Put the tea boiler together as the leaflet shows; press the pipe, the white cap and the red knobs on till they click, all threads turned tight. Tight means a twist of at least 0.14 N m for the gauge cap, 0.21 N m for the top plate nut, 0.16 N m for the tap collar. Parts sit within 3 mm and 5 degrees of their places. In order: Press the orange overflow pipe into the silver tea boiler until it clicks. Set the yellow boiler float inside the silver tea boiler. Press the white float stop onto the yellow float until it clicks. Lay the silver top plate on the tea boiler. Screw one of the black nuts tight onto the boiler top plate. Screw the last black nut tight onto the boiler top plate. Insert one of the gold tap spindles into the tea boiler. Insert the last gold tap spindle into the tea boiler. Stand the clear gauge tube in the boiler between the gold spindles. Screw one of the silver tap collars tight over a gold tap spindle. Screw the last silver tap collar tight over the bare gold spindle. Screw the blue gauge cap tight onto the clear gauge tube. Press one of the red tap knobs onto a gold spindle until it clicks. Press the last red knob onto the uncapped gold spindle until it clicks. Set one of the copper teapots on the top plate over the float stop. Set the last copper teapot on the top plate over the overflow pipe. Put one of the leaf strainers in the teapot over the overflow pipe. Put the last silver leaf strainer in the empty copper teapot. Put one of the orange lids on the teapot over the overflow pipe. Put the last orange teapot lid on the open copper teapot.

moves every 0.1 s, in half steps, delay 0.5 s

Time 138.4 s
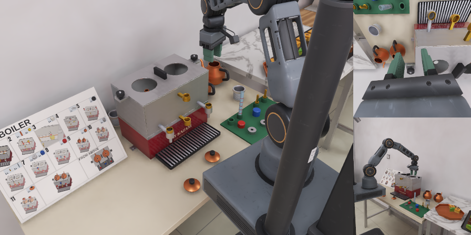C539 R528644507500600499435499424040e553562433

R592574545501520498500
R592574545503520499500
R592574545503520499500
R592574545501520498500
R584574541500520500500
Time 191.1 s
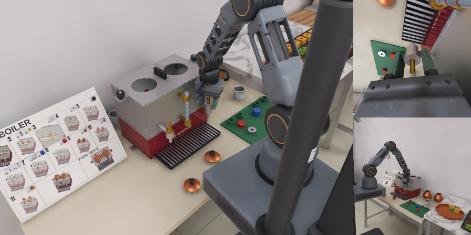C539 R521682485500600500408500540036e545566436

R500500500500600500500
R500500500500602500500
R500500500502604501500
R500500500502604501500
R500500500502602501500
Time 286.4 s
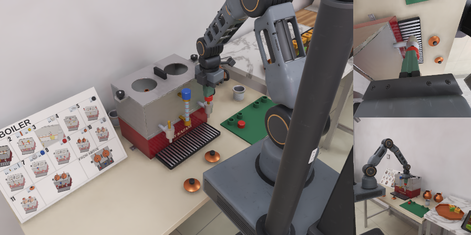C539 R521670485500600500567500426000e548561430

hold
hold
R502484501500500500540
R508474502500504500540
R537490510500524500540
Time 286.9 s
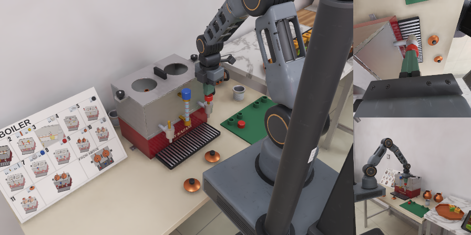C539 R521668485500600500567500426000e548560429

R571516519500544500540
R596538527500558500540
R604552529500566500540
R601570527500564500534
R589586524501556498500
R567602519501544498500
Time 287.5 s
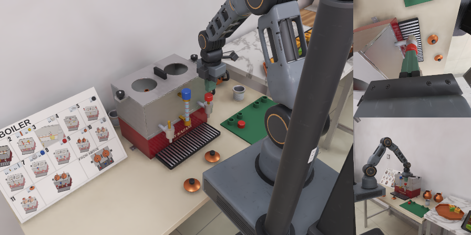C539 R524664486500600500561500421000e551559427

R545612514501530498500
R523612507501514498500
R508600502502504501500
R500572500
R498542499
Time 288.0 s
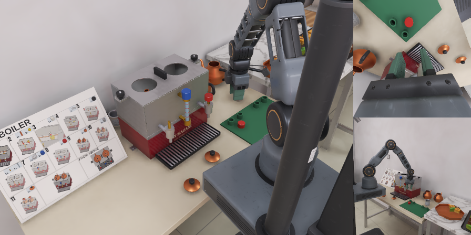C539 R551681493500600499509499400041e559565440

R498520499
R500510500
hold
hold
hold
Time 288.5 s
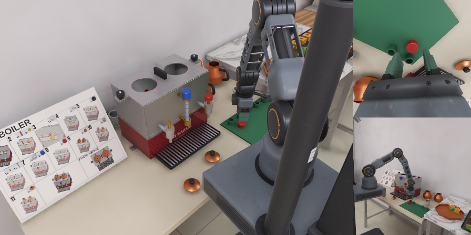C539 R557708495500600499494499400048e561582456

R500508500
R500516500
R502524501
R503530499
R501528498
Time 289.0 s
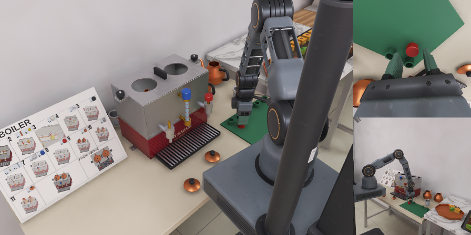C539 R557711495500600500495500400048e561585457

R500520500
hold
R500502500
hold
hold
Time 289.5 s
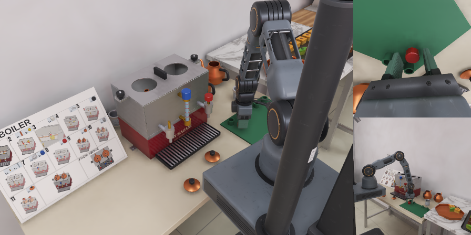C539 R557717495500600500495500400048e561588460

R500500500500500500460
R500500500500500500460
R500500500500500500460
hold
R500500500500500500460
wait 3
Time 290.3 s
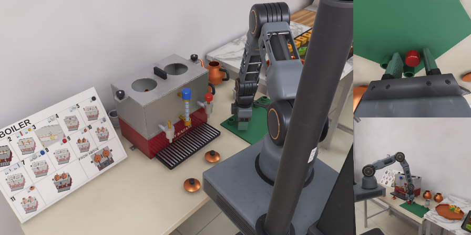C539 R557718495500600500495500400045e561591461

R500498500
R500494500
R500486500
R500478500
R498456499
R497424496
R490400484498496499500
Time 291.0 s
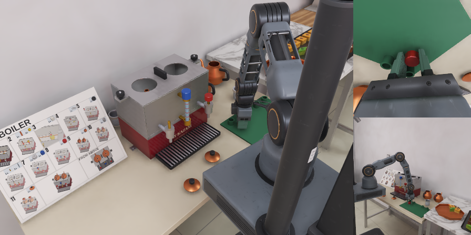C539 R557718495500600500495500400030e561590461

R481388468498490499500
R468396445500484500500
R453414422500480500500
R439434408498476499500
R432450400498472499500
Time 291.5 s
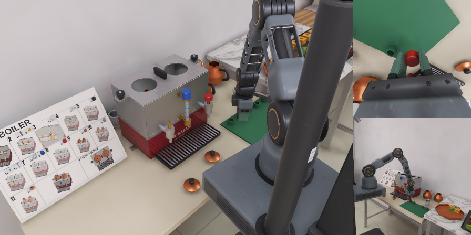C539 R557704494500600500495500400030e561582455

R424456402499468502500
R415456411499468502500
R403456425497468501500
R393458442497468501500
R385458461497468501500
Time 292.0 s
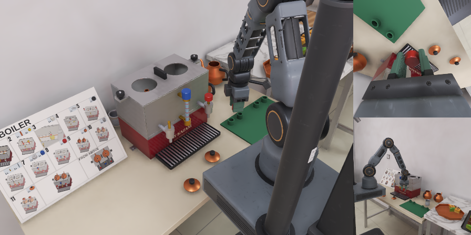C539 R545680475501600501513500401030e557560432

R379456478500468500500
R374458487500470500500
R373462493499470502500
R390484495499474502500
R419524496499482502500
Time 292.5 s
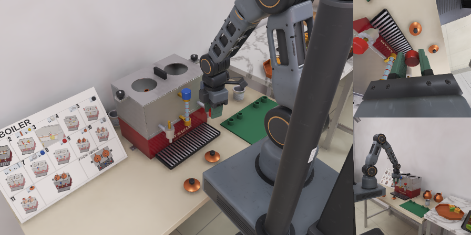C539 R519668454500600500542500409030e552552412

R449546498499490502500
R478544500
R496530500
R500516500500498500500
R499506502
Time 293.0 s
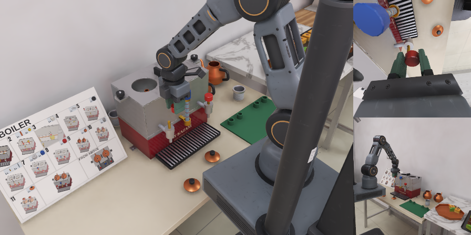C539 R488660451500600500564500424030e541555411

R500502500500500500500
hold
R500500500
hold
R499502502
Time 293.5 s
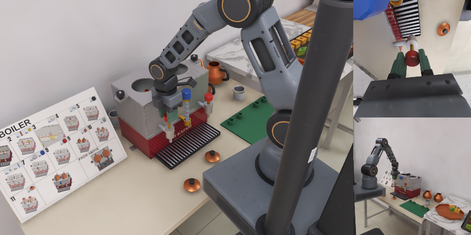C539 R483669451500600500567500426030e533560415

R501504503
R502508501
R502510501
R500510500
R500510500
R500510500
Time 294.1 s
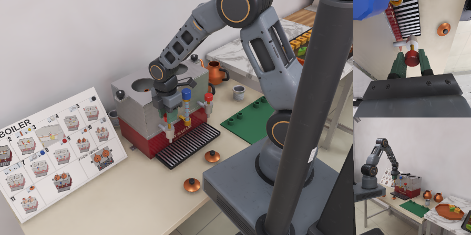C539 R483669451500600500567500426030e533560415

R500508500
R500508500
R500510500
R500514500
R500518500
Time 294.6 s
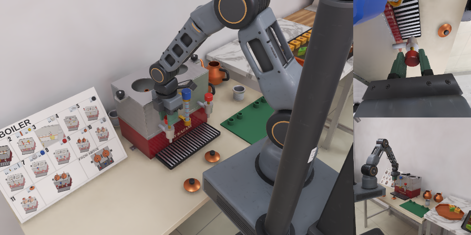C539 R484672451500600500567500426030e532561416

R500522500
R500526500
hold
hold
R499522502
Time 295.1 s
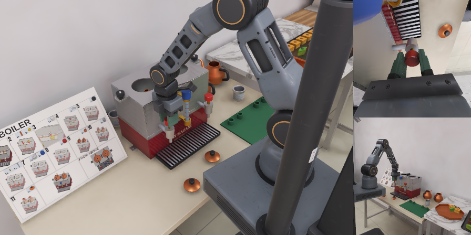C539 R484673451500600500567500426030e531562417

R499514502
R499512502
hold
hold
R499502502
R499496502
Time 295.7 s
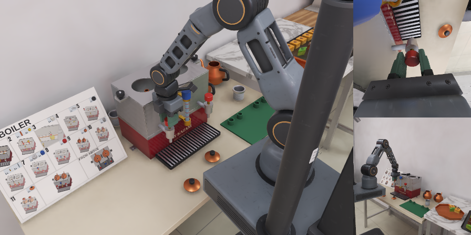C539 R484674451500600500567500426030e531562417

R500494500
hold
hold
hold
R500500500
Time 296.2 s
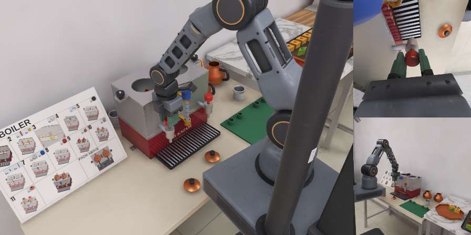C539 R484674451500600500567500426030e531562417

hold
hold
hold
R500500500500500500512
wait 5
R502494501
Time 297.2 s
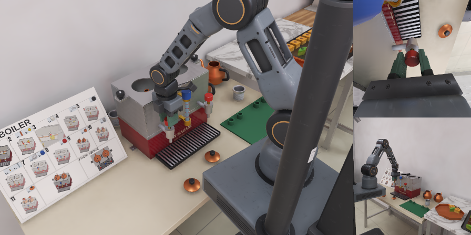C539 R484673451500600500567500426030e531561417

R500478500
R500456500
R500430500
R504408505500492500500
R513394514500476500500
R523396525498452499500
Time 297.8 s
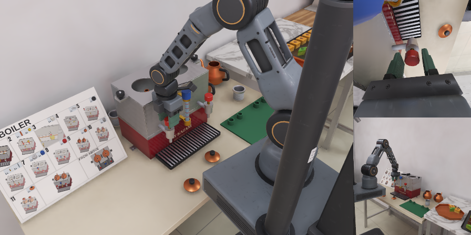C539 R484673451500600500567500426042e531561417

R533420540498426499500
R539448547500414500500
R538464544501416498500
R532478534501432498500
R519502521500460500500
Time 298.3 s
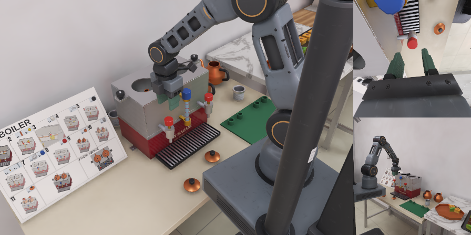C539 R485652452500600500573500432042e542555410

R507516508500482500500
R501514503
R502508501
R502502501500500500500
R500500500
